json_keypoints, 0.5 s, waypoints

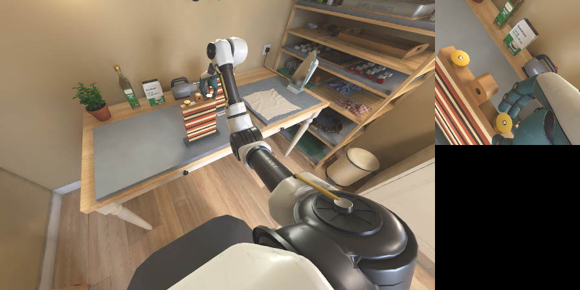R 625 -303 290, 0 -2 -100, 91 42 -1, 30, tips 15 24 124, 24 69 126, 6 69 125, -10 39 61, -21 39 55. Base. Head -29 49. Camera 80 -42 666, 55 -31 -78, -48 -88 2
{"arm": {"points": [625.5, -301.0, 410.0, 602.6, -313.8, 290.3, 647.6, -292.8, 289.8], "thumb": [14.7, 24.5, 124.2], "index": [24.4, 69.2, 125.7], "middle": [6.2, 68.8, 125.2], "ring": [-9.7, 39.5, 60.8], "little": [-21.4, 39.3, 55.0]}, "base": [0.0, 0.0, 0.000], "head": [-0.498, 0.850]}

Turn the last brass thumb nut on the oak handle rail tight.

{"arm": {"points": [625.2, -302.1, 410.9, 612.6, -316.8, 291.0, 637.7, -288.0, 290.9], "thumb": [14.7, 28.0, 124.3], "index": [23.5, 60.1, 125.8], "middle": [6.1, 61.8, 125.3], "ring": [-9.7, 40.4, 65.9], "little": [-20.6, 39.3, 59.8]}}
